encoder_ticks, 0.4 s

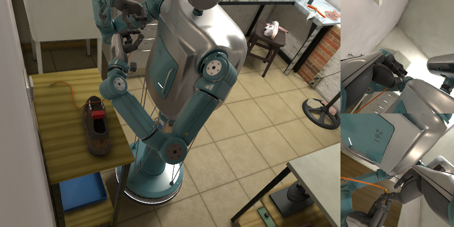R joints 46 14 -14 128 122 -81 -99, 258 -13 481, 11 98 -14, -99 13 11, 6, tips 15 32 124, 15 62 125, 6 44 74. L joints 42 28 -33 115 144 -61 19, 269 31 478, -89 -44 10, -44 83 -35, 0, tips 15 -37 124, 16 -55 125, 7 -45 64. Torso joints 408. Base. Camera 604 781 1010, -42 -54 -73, -89 38 23
2572,2209,1890,3508,3439,1125,918,6,15,32,124,15,62,125,6,44,74,2530,2365,1670,3354,3684,1351,2265,0,15,-37,124,16,-55,125,7,-45,64,408,0,0,2048

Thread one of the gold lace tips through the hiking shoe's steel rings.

2562,2187,1841,3503,3385,1124,883,7,15,32,124,15,62,125,6,44,74,2530,2365,1670,3354,3684,1351,2265,0,16,-45,121,17,-47,122,7,-45,63,408,0,0,2048
